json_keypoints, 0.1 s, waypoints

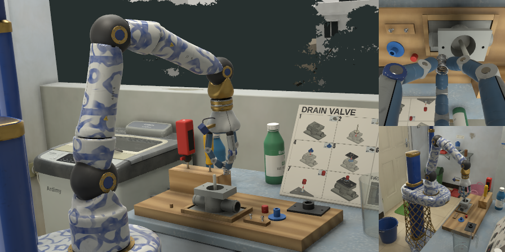R 448 -35 1061, 2 0 -100, 31 95 1, 14, tips 0 -15 146, 13 8 146, -13 7 146. Base. Camera -616 -1197 1491, 62 76 -20, 76 -64 -7
{"arm": {"points": [445.7, -35.6, 1180.8, 442.4, -51.4, 1060.7, 453.0, -19.2, 1060.9], "thumb": [0.0, -14.9, 146.4], "index": [13.5, 7.5, 146.3], "middle": [-12.5, 7.2, 146.4]}, "base": [0.0, 0.0, 0.000]}

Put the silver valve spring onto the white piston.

{"arm": {"points": [441.5, -19.4, 1189.9, 440.5, -27.2, 1069.7, 447.0, -7.8, 1070.1], "thumb": [0.0, -10.2, 144.3], "index": [7.1, 4.4, 143.3], "middle": [-5.4, 3.6, 142.7]}, "base": [0.2, 0.0, 0.000]}
